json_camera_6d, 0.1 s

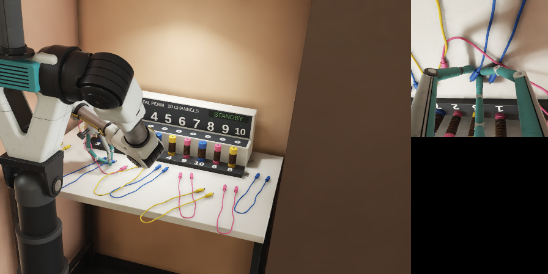R -379 94 1733, 17 84 52, -56 -35 75, 14, tips 0 -19 199, 6 5 197, -11 7 200. Base. Camera 864, 8 -90 -43
{"arm": {"position": [-0.379, 0.094, 1.733], "rotation": [-0.810, 0.419, -0.411, -0.563, -0.355, 0.747], "gripper": 0.014, "thumb": [0.000, -0.019, 0.199], "index": [0.006, 0.005, 0.197], "middle": [-0.011, 0.007, 0.200]}, "base": [0.000, 0.000, 0.000]}

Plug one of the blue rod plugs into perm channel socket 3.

{"arm": {"position": [-0.378, 0.107, 1.739], "rotation": [-0.809, 0.417, -0.415, -0.565, -0.357, 0.744], "gripper": 0.010, "thumb": [0.000, -0.016, 0.199], "index": [0.009, 0.005, 0.200], "middle": [-0.007, 0.004, 0.200]}, "base": [0.000, 0.000, 0.000]}
